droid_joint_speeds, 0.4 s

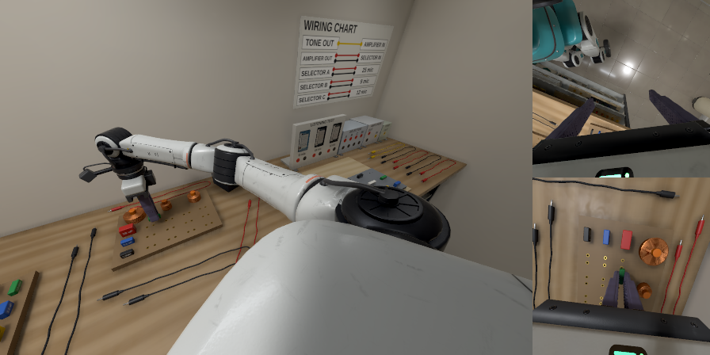R joints 79 27 -67 49 -109 97 -37, 620 -287 916, 0 0 -100, 82 -57 0, 11. L joints 144 77 -101 125 126 -116 55, 270 330 1143, 0 0 -100, 0 100 0, 128. Torso joints 367. Base. Head -64 35. Camera 108 -80 1353, 36 -74 -57, -90 -44 0

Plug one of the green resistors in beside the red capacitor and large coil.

[0.02, -0.16, -0.03, -0.20, -0.02, -0.06, -0.03, 1.00, 0.00, 0.00, 0.00, 0.00, 0.00, 0.00, 0.01, 0.00, 0.000, 0.000, 0.000, 0.000, 0.00, 0.00]
